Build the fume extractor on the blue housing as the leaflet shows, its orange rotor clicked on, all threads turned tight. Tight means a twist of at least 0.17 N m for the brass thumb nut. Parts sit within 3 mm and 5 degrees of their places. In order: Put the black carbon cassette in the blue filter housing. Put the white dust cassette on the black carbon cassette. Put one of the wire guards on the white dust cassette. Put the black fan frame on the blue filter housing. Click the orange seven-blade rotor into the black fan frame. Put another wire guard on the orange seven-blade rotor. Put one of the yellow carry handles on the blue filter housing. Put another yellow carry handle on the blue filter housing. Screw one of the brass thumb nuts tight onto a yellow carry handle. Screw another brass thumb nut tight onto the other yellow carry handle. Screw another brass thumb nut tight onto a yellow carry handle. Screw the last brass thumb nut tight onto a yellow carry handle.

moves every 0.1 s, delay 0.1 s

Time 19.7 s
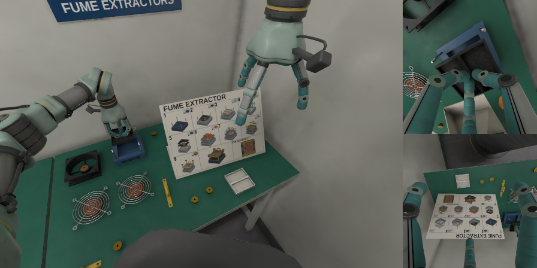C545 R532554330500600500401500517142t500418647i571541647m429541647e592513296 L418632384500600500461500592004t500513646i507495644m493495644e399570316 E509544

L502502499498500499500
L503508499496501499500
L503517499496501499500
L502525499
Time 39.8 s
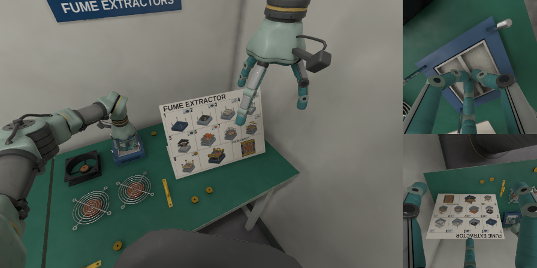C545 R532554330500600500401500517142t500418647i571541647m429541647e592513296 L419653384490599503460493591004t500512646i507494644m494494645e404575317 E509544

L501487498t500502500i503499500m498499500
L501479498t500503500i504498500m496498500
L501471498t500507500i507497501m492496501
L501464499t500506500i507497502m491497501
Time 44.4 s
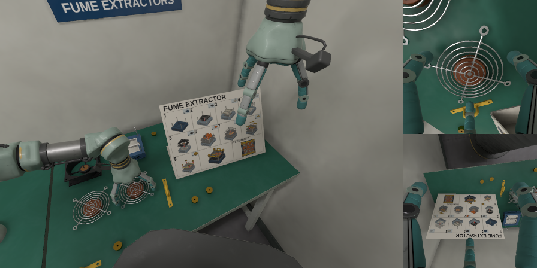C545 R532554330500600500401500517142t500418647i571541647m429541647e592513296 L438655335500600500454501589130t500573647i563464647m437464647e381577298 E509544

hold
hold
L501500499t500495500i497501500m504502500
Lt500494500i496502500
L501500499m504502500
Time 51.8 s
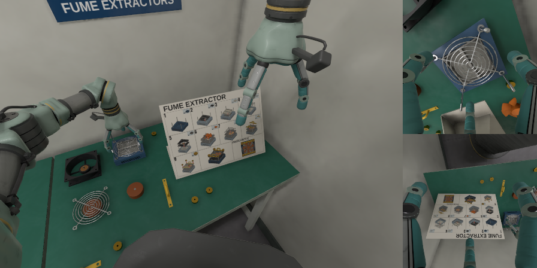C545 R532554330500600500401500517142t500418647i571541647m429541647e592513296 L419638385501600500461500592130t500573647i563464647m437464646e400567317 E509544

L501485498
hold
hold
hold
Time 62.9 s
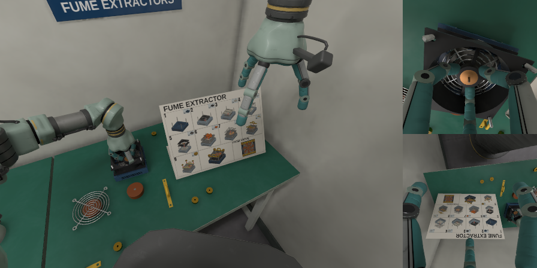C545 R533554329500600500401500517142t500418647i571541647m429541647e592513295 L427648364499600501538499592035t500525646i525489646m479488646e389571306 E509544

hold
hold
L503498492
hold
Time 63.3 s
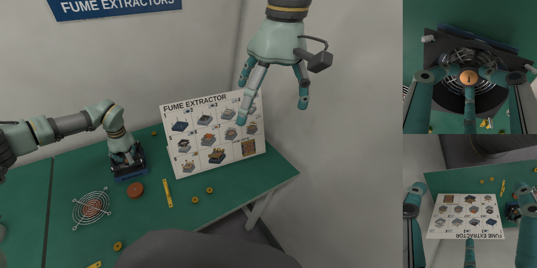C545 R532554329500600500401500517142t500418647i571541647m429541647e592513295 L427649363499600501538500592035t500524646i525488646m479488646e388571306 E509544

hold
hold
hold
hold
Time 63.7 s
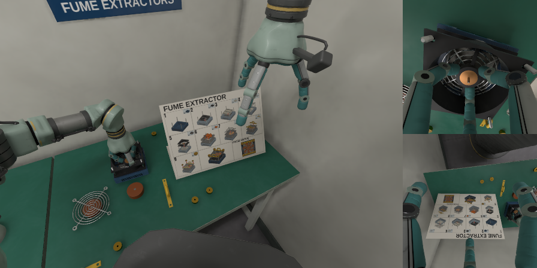C545 R532554330500600500401500517142t500418647i571541647m429541647e592513295 L427649363499600501538500592035t500524646i525488646m479487646e388571306 E509544

L502497495t500479490i471513484m524513487
L502496495t500492497i488505496m510505496
L502492495t500501500i501500500m499500500
L502486496t500502500i501499500m499499500
L502476496t500502500i502498500m498498500
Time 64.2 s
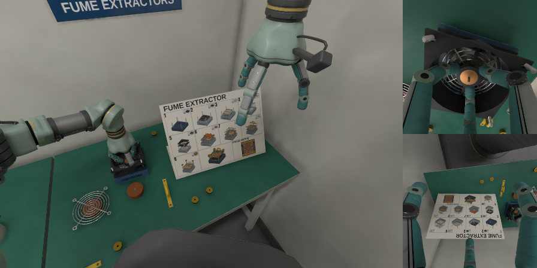C545 R532554330500600500401500517142t500418647i571541647m429541647e592513296 L427648362499600500538500592038t500526647i527488647m477487646e388571306 E509544

L501469498t500503500i503498500m496497500
L501463501500502500500t500506500i503497500m494497500
L502459506500507500500
L506455517499520500500t500504500m497498500
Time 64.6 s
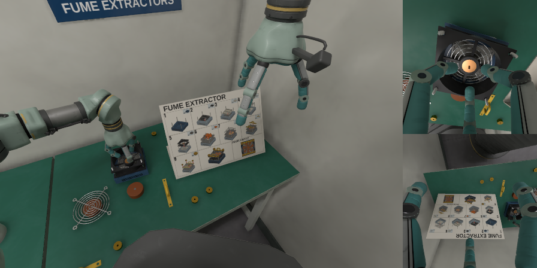C545 R532554330500600500401500517142t500418647i571541647m429541647e592513296 L427636363499600500540500591048t500531646i529485647m473484646e387565307 E509544

L510454529499533500500i500499500
L513459535499541499500i500499500
L513468535500540499500
L510482527500532499500
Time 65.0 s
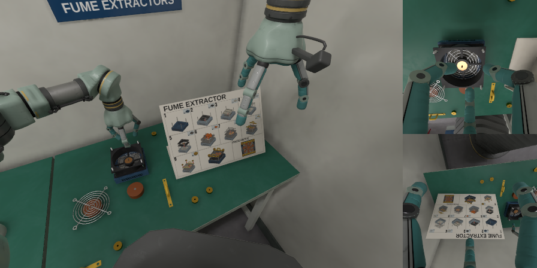C545 R532554330500600500401500517142t500418647i571541647m429541647e592513296 L431623374500600499573500568050t500533646i529484647m472483646e394556314 E509544

L507493518501522500500
L503500508501512500500
hold
hold
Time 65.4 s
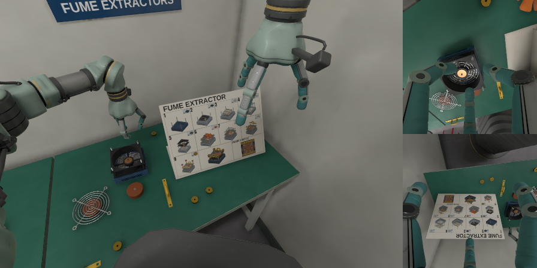C545 R532554330500600500401500517142t500418647i571541647m429541647e592513296 L432622379500600500585500552050t500533646i529484647m472483646e398555317 E509544

hold
hold
hold
L499498498 B500500499
L495498496 B501499496
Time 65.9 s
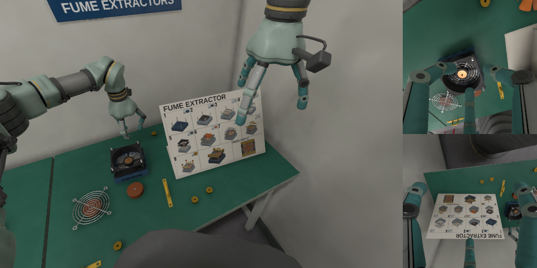C545 R532554330500600500401500516142t500418647i571541647m429541647e592513296 L432622379500600500585500552050t500533646i529484647m472483646e398555317 E509544

L490498493500499500500 B502499493
L487498491500498500500 B502498491
L483498489500497500500 B503498489
L479498486500496500500 B503497486
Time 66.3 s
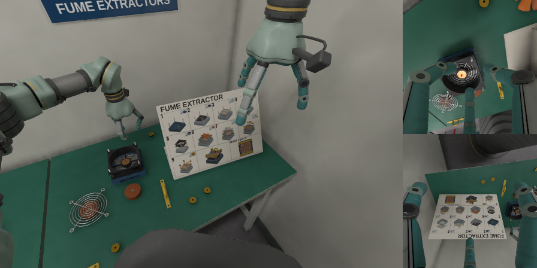C545 R532554330500600500401500517142t500418647i571541647m429541647e592513296 L429622377500600500585500553050t500533646i529484647m472483646e395555315 E509544

L475498484500496500500 B504497483
L472498482500495500500 B504496482
L470498480500495501500 B504496481
L467498478500495501500 B505496479
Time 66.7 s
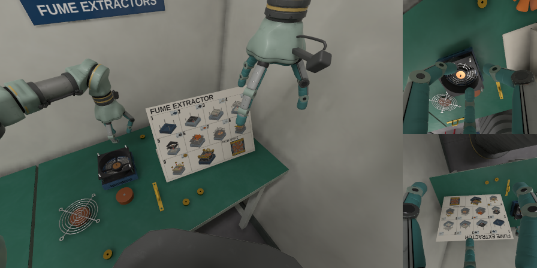C545 R532554330500600500401500517142t500418647i571541647m429541647e593513296 L420622372501600500582499557050t500533646i529484647m472483646e388555309 E509544

L466498476500494500500 B505496478
L465499475500494500500 B505496477
L465499474499494500500 B505495477
L465498472500494500500 B506495477
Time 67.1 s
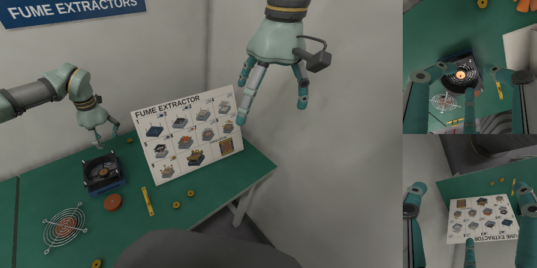C545 R532554330500600500401500517142t500418647i571541647m429541647e593513296 L408622365500600500578500563050t500533646i529484647m472483646e379555300 E509544

L465498472500494500500 B505495477
L467498473500494500500 B505496477
L468498473500494500500 B505496478
L470498473500495500500 B505496480
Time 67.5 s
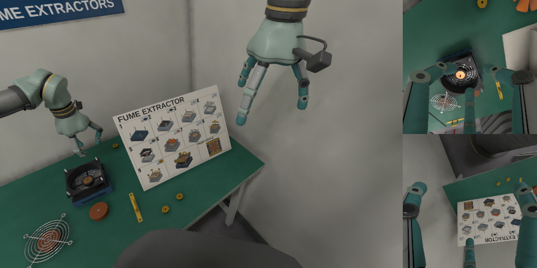C545 R532554330500600500401500517142t500418647i571541647m429541647e593513296 L396622356500600500573500568050t500533646i529484647m472483646e371555290 E509544

L472499475500495500500 B504496481
L476499476499496500500 B504497483
L479498479499496500500 B503497485
L482498481500496500500 B503498487
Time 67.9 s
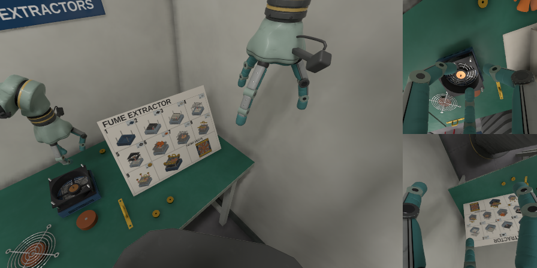C545 R532554330500600500401500517142t500418647i571541647m429541647e593513296 L387622348500600500569500572050t500533646i529484647m472483646e366555280 E509544

L485498484 B503498489
L488498487500498500500 B502498492
L492499491 B501499495
hold
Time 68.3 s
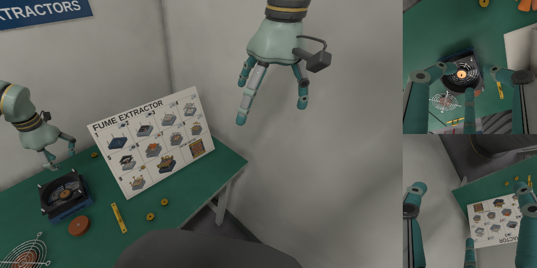C545 R532554330500600500401500517142t500418647i571541647m429541647e592513296 L382622343500600500567500574050t500533646i529484647m472483646e364555274 E509544

B500500499
L498499496500499500500 B501500497
L496498492500498501500 B503500494
L493498487500498501500 B504500490
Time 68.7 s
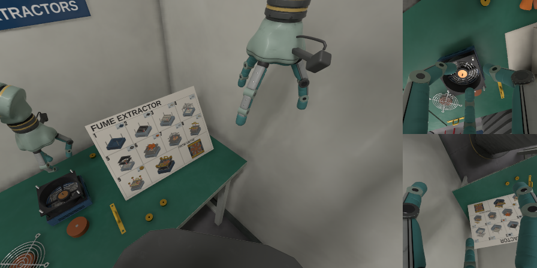C545 R532554330500600500401500516142t500418647i571541647m429541647e593513297 L381622342501600500566500575050t500533646i529484647m472483646e364555274 E509544

L489498482500497500500 B505500487
L486498477500496500500 B506500485
L483498473500496500500 B507500483
L481498470500496500500 B507500481
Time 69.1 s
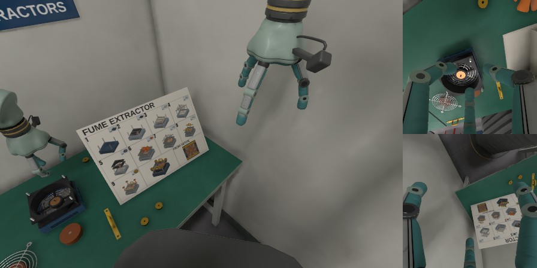C545 R533554330500600500401500517142t500418647i571541647m429541647e593513296 L377622336500600500563500577050t500533646i529484647m472483646e361554267 E509544

L480498467500495500500 B507500480
L480498465500494500500 B508500479
L479499463500494500500 B509500477
L479499462500494500500 B509500477
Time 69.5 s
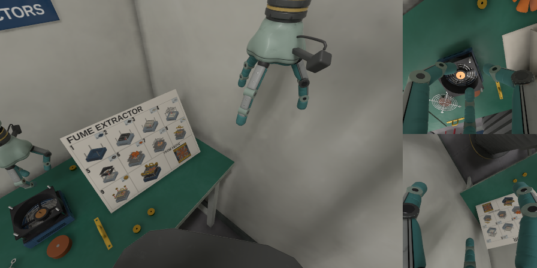C545 R533554330500600500401500516142t500418647i571541647m429541647e593513296 L370622325500600500559500581050t500533646i529484647m472483646e359554256 E509544

L480499462500495500500e495500463 B509500477
L481498462500495500500e497501464 B508500478
L483498463500495500500e498501466 B508499479
L484498464500495500500e499500468 B508499481
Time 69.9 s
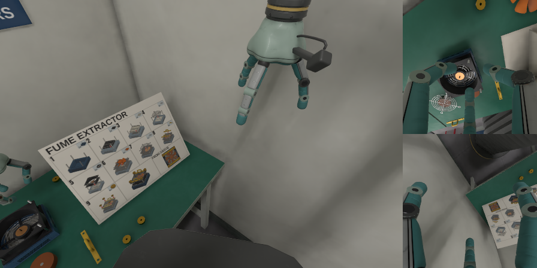C545 R533554330500600500401500517142t500418647i571541647m429541647e593513296 L363621313500600500554500584050t500533646i529484647m472483646e357553242 E509544

L486498467500495500500e500499471 B507500482
L488498472500496500500e501499475 B506500484
L489499475500496500500e502500479 B505500487
L492499479e501500484 B504500490
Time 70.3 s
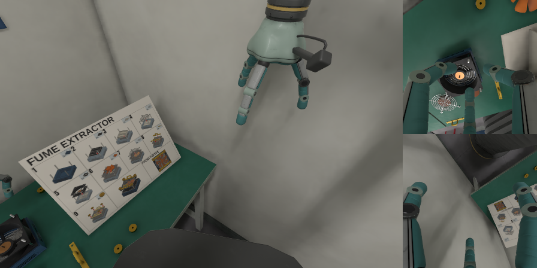C545 R533554330500600500401500517142t500418647i571541647m429541647e592513296 L358622302500600500549500587050t500533646i529484647m472483646e358553232 E509544

L495499484500498500500e501501488 B503500492
L497498489 B502500495
L499498494
hold
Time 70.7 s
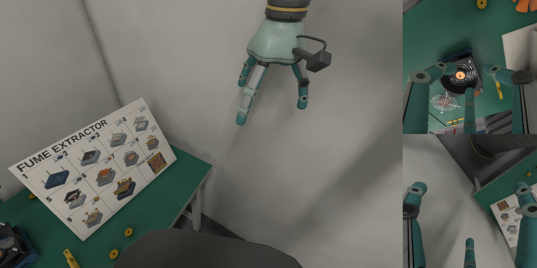C545 R533554330500600500401500516142t500418647i571541647m429541647e592513297 L356622298500600500547500588050t500533646i529484647m472483646e358553227 E509544

hold
hold
hold
hold
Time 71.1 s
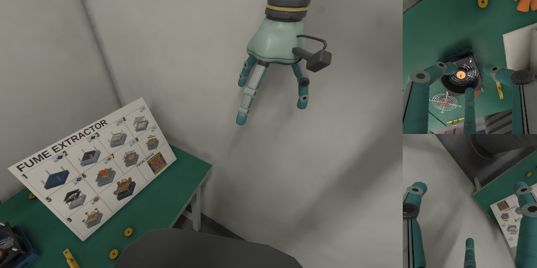C545 R533554331500600500401500517142t500418647i571541647m429541647e592513297 L355622298500600500547500588050t500533646i529484647m472483646e358553227 E509544

E510501
E536502
E568504
E591506
E596507
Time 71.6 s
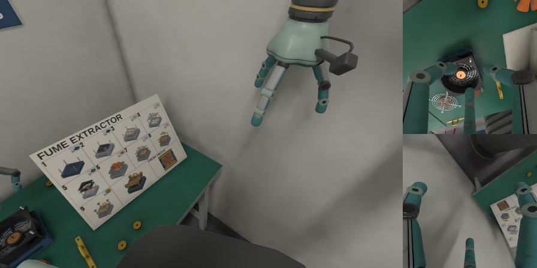C545 R550554324500600500406500533142t500418647i571541647m429541647e603513280 L369621322500600500561500579050t500533646i529484647m472483646e360553252 E519545

E578506
hold
hold
hold
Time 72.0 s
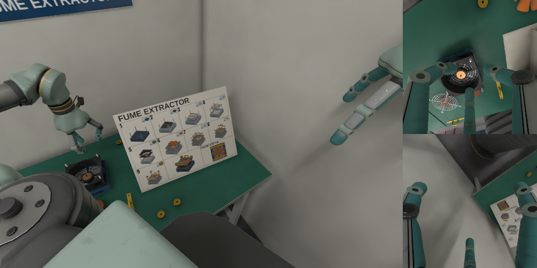C547 R577553304500600500420500561142t500418647i571541647m429541647e614512247 L405621358500600500583500556050t500533646i529484647m472483646e374553294 E537546

hold
hold
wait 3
Le502491503
Le503482505
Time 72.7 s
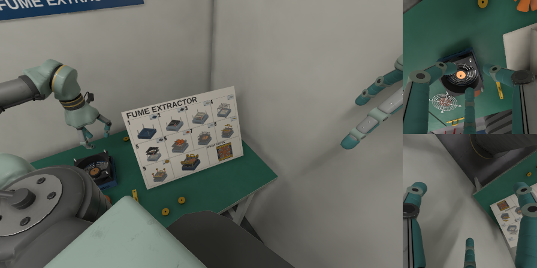C547 R578553303500600500421500562142t500418647i571541647m429541647e614512245 L406621359500600500583500555050t500533646i529484647m472483646e375552296 E538546

Le503476505
Le504479507
Le504479506
Le505478507
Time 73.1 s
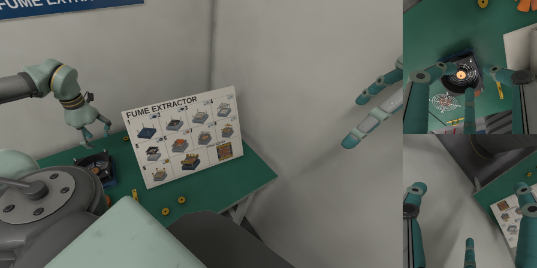C547 R578553303500600500421500562142t500418647i571541647m429541647e614512245 L406621359500600500583500555050t500533646i529484647m472483646e376544297 E538546

Le506477507
Le507477508
Le507477507
Le508478508
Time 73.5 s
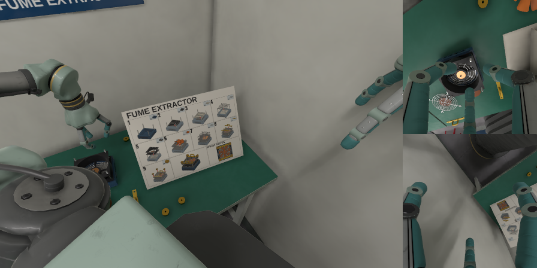C547 R578553303500600500421500562142t500418647i571541647m429541647e614512245 L406621359500600500583500555050t500533646i529484647m472483646e378536299 E538546

Le509478509
Le510479510
Le511478510
Le511480510
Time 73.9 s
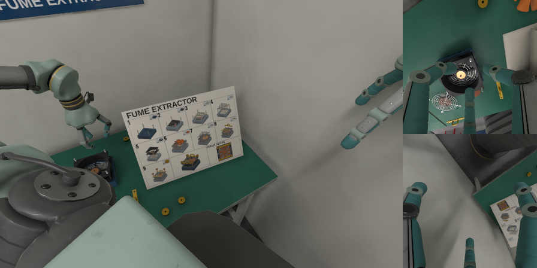C547 R578553303500600500421500562142t500418647i571541647m429541647e614512245 L406621359500600500583500555050t500533646i529484647m472483646e381529302 E538546

Le513479512
Le514478512
Le515478512
Le515481512
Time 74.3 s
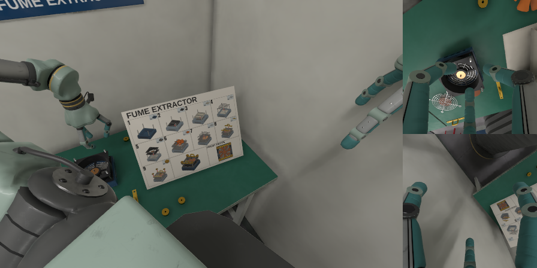C547 R578553303500600500421500562142t500418647i571541647m429541647e614512245 L406621359500600500583500555050t500533646i529484647m472483646e385521305 E538546

hold
hold
hold
hold
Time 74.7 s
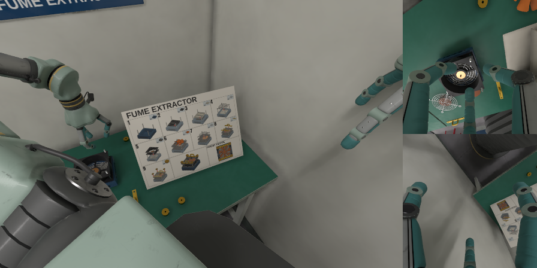C547 R578553303500600500421500562142t500418647i571541647m429541647e614512245 L406621359500600500583500555050t500533646i529484647m472483646e388517307 E538546

hold
L503496501500501500500
L507494506500503500500
L514495515500507500500
L522500523500511500500
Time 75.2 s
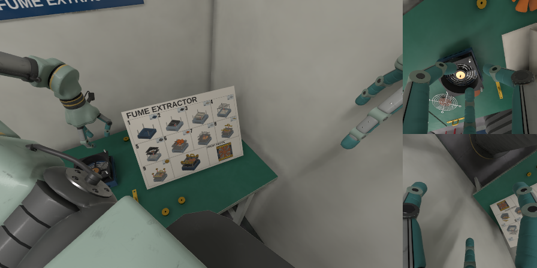C547 R578553303500600500421500562142t500418647i571541647m429541647e614512245 L408620361500600500584500554050t500533646i529484647m472483646e388518308 E538546

L530507533500515500500
L535512539501517500500
L539517543501519500500
L539519543501519500500e509569535
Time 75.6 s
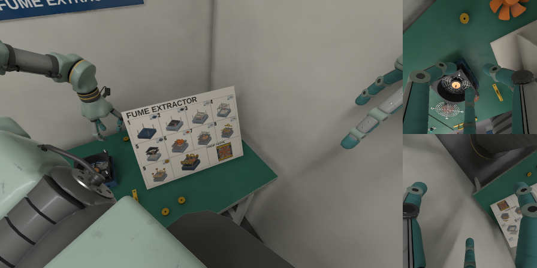C547 R578553303500600500421500562142t500418647i571541647m429541647e614512245 L417622372500600500592500538050t500533646i529484647m472483646e391529319 E538546

L536520540501518500500e507589529
L531519535501515500500
L529519533501514500500
L532521535501514500500
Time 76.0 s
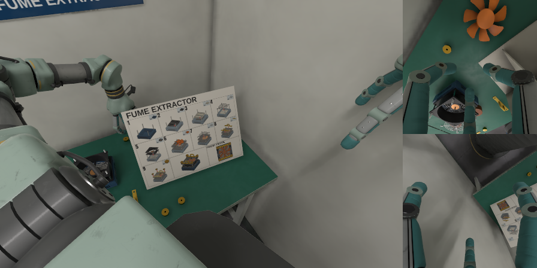C547 R578553303500600500421500562142t500418647i571541647m429541647e614512245 L429630386500600500598500518050t500533646i529484647m472483646e395559327 E538546

L535523536500515500500
L534523534500515501500
L528521527501513501500
L519517518501509501500
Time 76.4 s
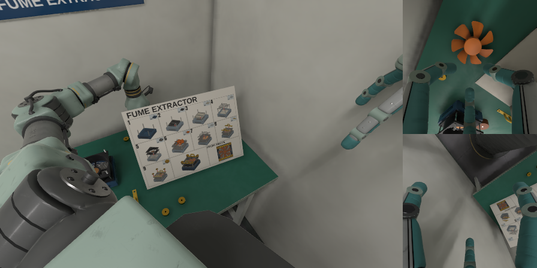C547 R578553303500600500421500562142t500418647i571541647m429541647e614512245 L440638398501600499600499501050t500533646i529484647m472483646e409577336 E538546

L510513510501506501500
hold
L501502500
hold
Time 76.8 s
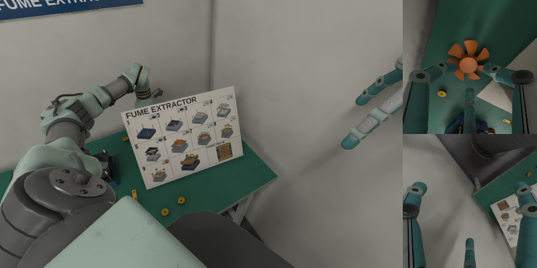C547 R577553303500600500421500562142t500418647i571541647m429541647e613512245 L444643402500600500600500494050t500533646i529484647m472483646e414580338 E538546

hold
hold
hold
hold
Le501493503
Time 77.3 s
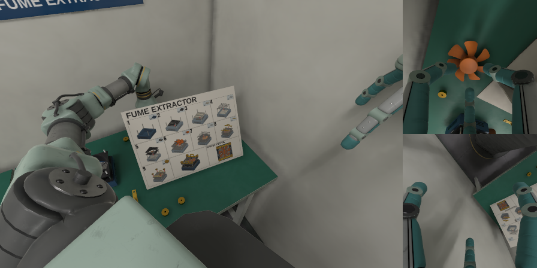C547 R577553303500600500421500562142t500418647i571541647m429541647e613512245 L444643402500600500600500494050t500533646i529484647m472483646e414580338 E538546

Le500487504
Le499484504
L500498499e500485504
Le501485505
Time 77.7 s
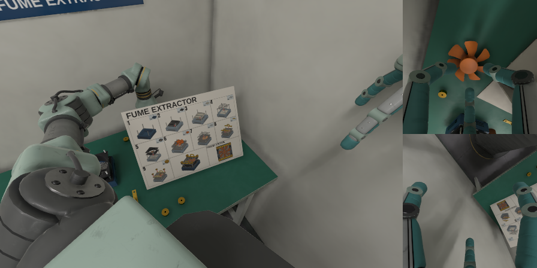C547 R577553303500600500421500562142t500418647i571541647m429541647e614512245 L444643402500600500600500494050t500533646i529484647m472483646e413575339 E538546

Le501485504
Le503486506
Le502486504
Le503488504
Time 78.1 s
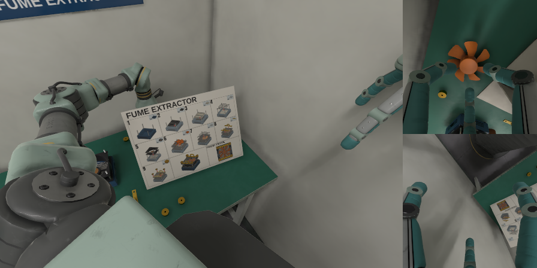C547 R577553303500600500421500562142t500418647i571541647m429541647e614512245 L444643402500600500600500494050t500533646i529484647m472483646e412570340 E538546

Le503488504
Le504488505
Le504488504
Le505488505
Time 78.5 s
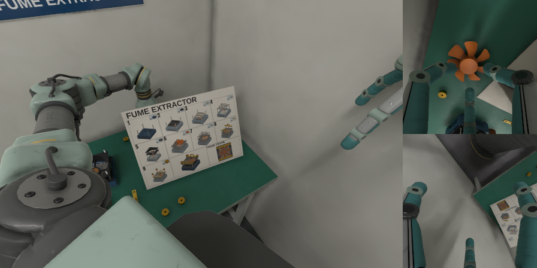C547 R577553303500600500421500562142t500418647i571541647m429541647e614512245 L444643402500600500600500494050t500533646i529484647m472483646e413565341 E538546

Le505488504
Le506487505
hold
Le507489506
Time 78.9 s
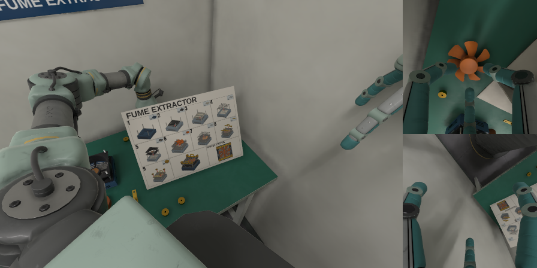C547 R577553303500600500421500562142t500418647i571541647m429541647e614512245 L444643402500600500600500494050t500533646i529484647m472483646e413561342 E538546

hold
hold
hold
hold
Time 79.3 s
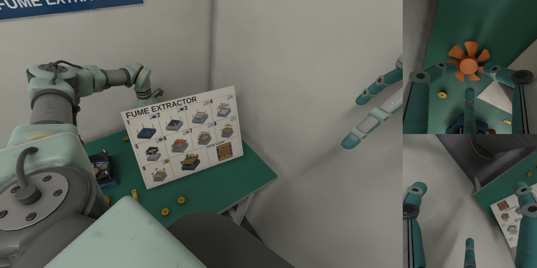C547 R577553303500600500421500562142t500418647i571541647m429541647e613512245 L444642402500600500600500494050t500533646i529484647m472483646e414558343 E538546

L500498498
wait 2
L499504498
L498514497500502500500
L497522497500503500500
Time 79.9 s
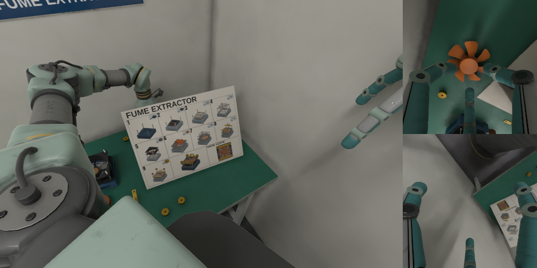C547 R577553303500600500421500562142t500418647i571541647m429541647e613512245 L443644402500600500600500494050t500533646i529484647m472483646e414559343 E538546

L497526497
L498524498501502499500
L499518498
L500510498
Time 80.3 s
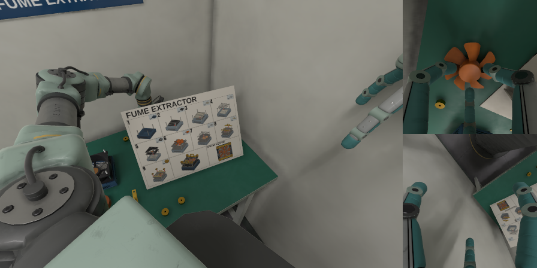C547 R577553303500600500421500562142t500418647i571541647m429541647e613512245 L443653402500600500600500491050t500533646i529484647m472483646e416563343 E538546

L500504498500500500500
hold
hold
hold
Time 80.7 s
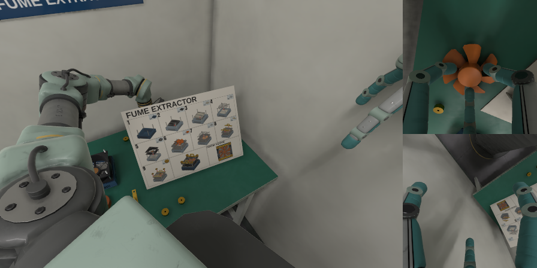C547 R577553303500600500421500562142t500418647i571541647m429541647e613512245 L443654402500600500600500491051t500533646i529484646m472483646e416563344 E538546

Li499500500
L500500498t500491500i492504500m507504500
L500501498t500498500i497501500m502502500
Lt500495498i492504498m507504498
Lt500493498i490506497m508505497
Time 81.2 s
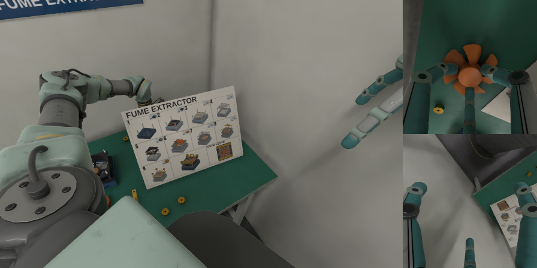C547 R577553303500600500421500562142t500418647i571541647m429541647e613512245 L443654402500600501600500491043t500529646i526485646m475486646e416563344 E538546

hold
hold
Li495503499m507504498
hold
L500495498
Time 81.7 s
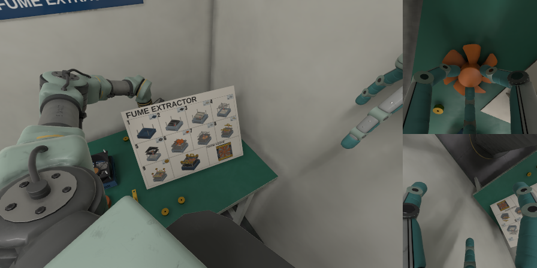C547 R577553303500600500421500562142t500418647i571541647m429541647e613512245 L443654402500600500600500491038t500527646i523487645m477486646e416564344 E538546

L500489498
L500479499
L500470499
L500460498
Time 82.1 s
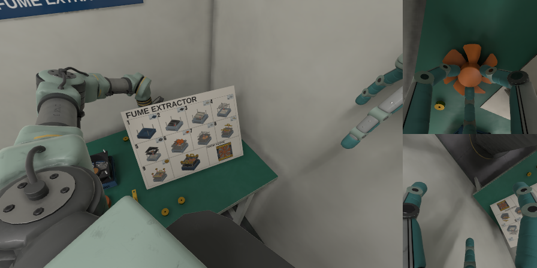C547 R577553303500600500421500562142t500418647i571541647m429541647e613512244 L443649402500600500600500491037t500527646i523487646m477486646e415561343 E538546

L498456497
L485459493
L471466487
L455472478500499500500
